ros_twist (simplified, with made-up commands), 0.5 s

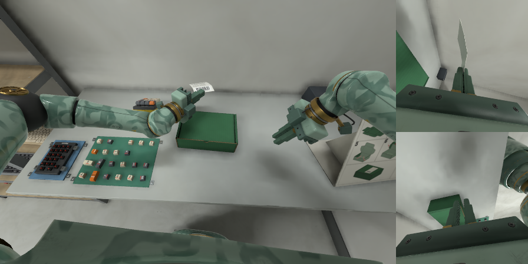R 432 -216 158, -1 38 -93, -100 -1 1, 11. L 587 45 186, 81 -58 -5, 7 1 100, 0. Base. Head 6 54. Camera 141 8 559, 58 6 -81, 11 -99 0

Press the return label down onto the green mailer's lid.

right_twist: {linear: {x: 0.140, y: 0.176, z: 0.013}, angular: {x: -0.01, y: 0.00, z: 0.01}}
right_gripper: {position: 0.011}
left_twist: {linear: {x: -0.192, y: -0.043, z: -0.073}, angular: {x: 0.01, y: 0.04, z: -0.56}}
left_gripper: {position: 0.000}
cmd_vel: {linear: {x: 0.000, y: 0.000}, angular: {z: 0.000}}
head: {pan: 0.00, tilt: 0.00}
